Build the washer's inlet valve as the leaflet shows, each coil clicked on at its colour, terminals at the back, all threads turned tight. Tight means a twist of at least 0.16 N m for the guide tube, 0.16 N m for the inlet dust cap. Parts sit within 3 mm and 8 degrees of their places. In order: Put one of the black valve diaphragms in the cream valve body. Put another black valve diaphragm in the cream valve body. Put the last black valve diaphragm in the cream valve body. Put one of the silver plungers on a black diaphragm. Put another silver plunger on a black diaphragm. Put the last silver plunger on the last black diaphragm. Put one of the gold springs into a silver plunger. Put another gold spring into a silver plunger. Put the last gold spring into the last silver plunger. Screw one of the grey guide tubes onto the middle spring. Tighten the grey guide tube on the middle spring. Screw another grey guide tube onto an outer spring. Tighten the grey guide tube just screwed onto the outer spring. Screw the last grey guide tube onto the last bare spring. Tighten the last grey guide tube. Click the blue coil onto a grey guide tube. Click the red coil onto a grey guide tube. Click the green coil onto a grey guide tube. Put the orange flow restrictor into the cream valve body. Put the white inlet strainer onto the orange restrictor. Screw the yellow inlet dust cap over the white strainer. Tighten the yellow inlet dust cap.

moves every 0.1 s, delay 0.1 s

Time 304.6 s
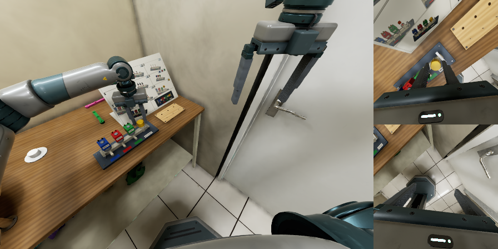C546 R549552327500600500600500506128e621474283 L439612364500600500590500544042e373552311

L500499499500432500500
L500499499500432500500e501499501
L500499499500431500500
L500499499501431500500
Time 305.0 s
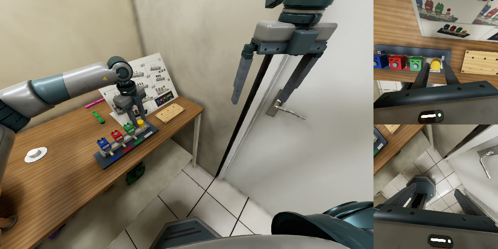C546 R549552327500600500600500506128e621474283 L439612364500600500529500596042e373552311

L500500498500431500500
L500500498500432500500
Re499501502 L499499499500432500500e501498501
L499499499500432500500
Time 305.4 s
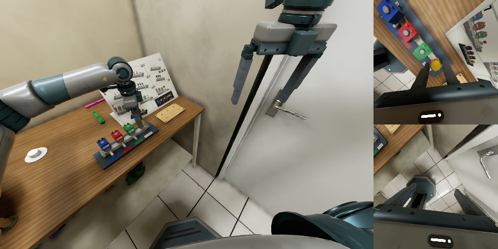C546 R549552327500600500600500506128e621474283 L439612364500600500449500586042e373552311

L500499499500432500500
L500499499500432500500
L500499499500432500500
L499499499500432500500
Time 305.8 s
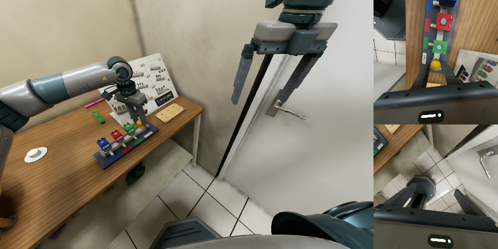C546 R549552327500600500600500506128e621474283 L439612364500600500402500522042e373552311

L499499499500431500500e501499501
L500499499500431501500
L500499499500432501500
L500500499500436500500
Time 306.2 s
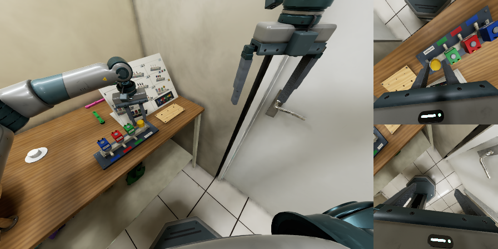C546 R549552327500600500600500506128e621474283 L439612364500600500418500443042e374552311

L500499499500455500500
L500499499500476500500
hold
hold
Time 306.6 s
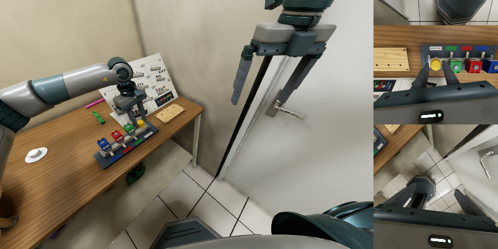C546 R549553327500600500600500506128e621474283 L439612364500600500447500415042e374552311

hold
L499499498500500500460
L499499498500500500460
L500499499501500500467
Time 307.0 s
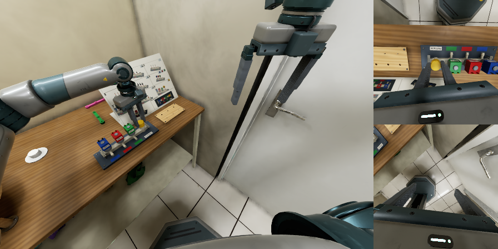C546 R549553327500600500600500506128e621474283 L439612364500600500447500415033e373552311

hold
L500499499500504500500
L500499499500523500500
L500499499500545500500
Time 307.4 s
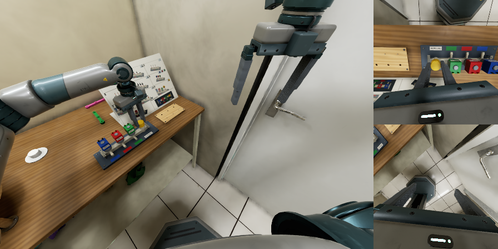C546 R549552327500600500600500506128e621474283 L439612364500600500440500420033e373552311

Re499501502 L500499499500561500500e500498500
L500499499500566500500
L500499499500568500500
L500499499500568500500
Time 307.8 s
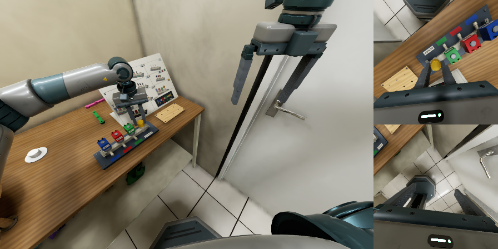C546 R549552327500600500600500506128e621474283 L439612364500600500402500482033e373551311

L500499499500568500500
L500499499500568500500
L500499499500569500500
L500499499500569500500
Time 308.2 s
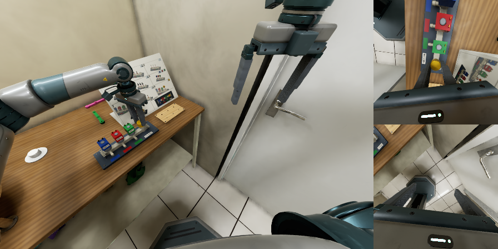C546 R549552327500600500600500506128e621474283 L439612364500600500414500551033e373552311

L500499499500569500500
L500499499500568500500
L500499499500568500500
L500499499500568500500
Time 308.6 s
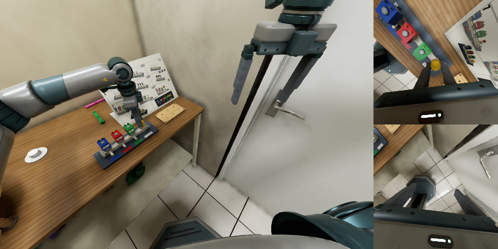C546 R549552327500600500600500506128e621474283 L439612364500600500490500599033e373552311

L500499499500568500500
L500499499500569500500e501498502
L500499499500569500500
L500499499500569500500
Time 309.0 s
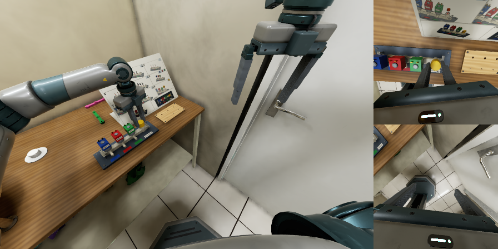C546 R549552327500600500600500506128e621474283 L439612364500600500566500575033e373552311

L500499499500568500500
L500499499500568500500
L500499499500568500500
L500499499500568500500
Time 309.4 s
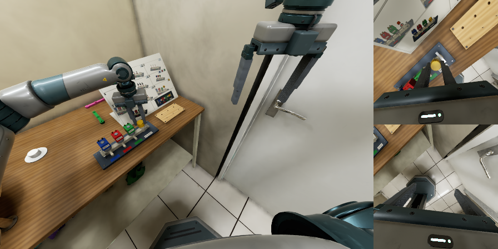C546 R549552327500600500600500506128e621474283 L439612364500600500600500503033e373553311

L500499499500568500500
L500499499500565500510
L500499499500546500509
L500499499500524500500
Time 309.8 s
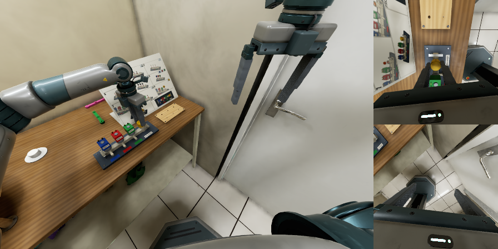C546 R549552327500600500600500506128e621474283 L439612364500600500575500434042e373553311

hold
L500499499500498500500
L499499499501477500500
L499499499501455500500e500498501
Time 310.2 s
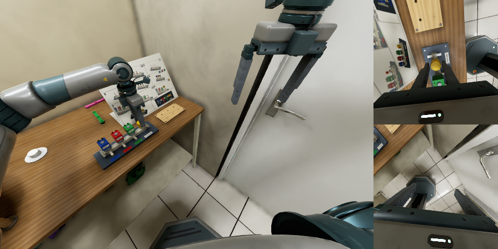C546 R549552327500600500600500506128e621474283 L439612364500600500576500435042e373553311

L499499498500440500500
L500499498500434500500
L500499499500433500500
L500499499500432500500
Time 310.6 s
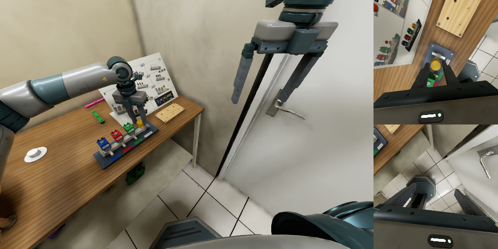C546 R549552327500600500600500506128e621474283 L439612364500600500600500504042e373552311

L500499499500432500500
L500499499500432500500e501499502
L500499499500432500500
L500499499500432500500
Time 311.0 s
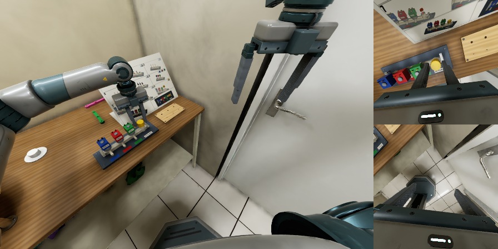C546 R549552327500600500600500506128e621474283 L439612364500600500566500576042e374552311

L500499499500432500500
L500499499500433500500
L500499499501433500500e501497500
L500499499501432500500
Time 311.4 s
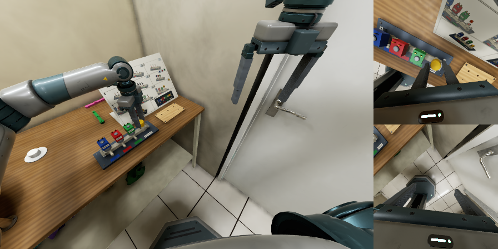C546 R549552327500600500600500506128e621474283 L439612364500600499500501600042e374552311

L499499499501432500500
L499499499500432500500
L499500499500432500500
L500500499500432500500
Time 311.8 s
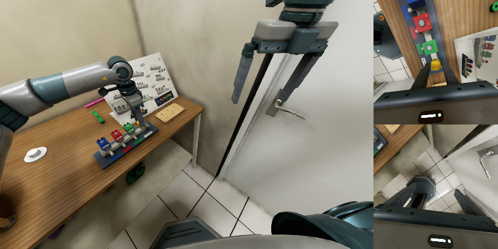C546 R549551327500600500600500506128e621474283 L439612364500600500427500569042e373551311

L500499499500432500500
L500499499501433500500
L500499498501433500500e500499500
L499499498500432500500
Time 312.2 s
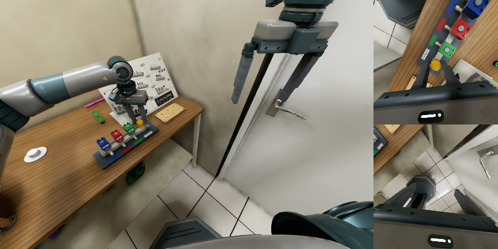C546 R549552327500600500600500506128e621474283 L439612364500600500401500484042e373551311

L499499499500432500500
L500499499500436500500
L500499499500455500500
L500499499500476500500
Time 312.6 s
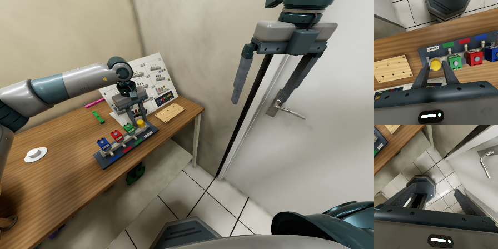C546 R549552327500600500600500506128e621474283 L439612364500600500438500422042e373552311

hold
hold
hold
L500499499500501500460
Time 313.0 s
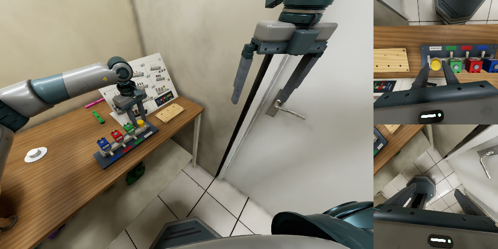C546 R549552327500600500600500506128e621474283 L439612364500600500444500417042e373552311

L500499499500501500460
L500499499500500500461
hold
L500499499500504500500
L500499499500523500500
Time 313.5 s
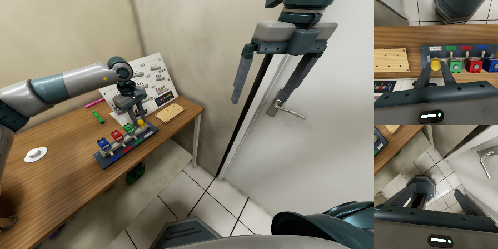C546 R549552327500600500600500506128e621474283 L439612364500600500444500417033e373552311

L500499499500544500500
L500499499500560500500e499498499
L500499499500566500500
L500499499500568500500
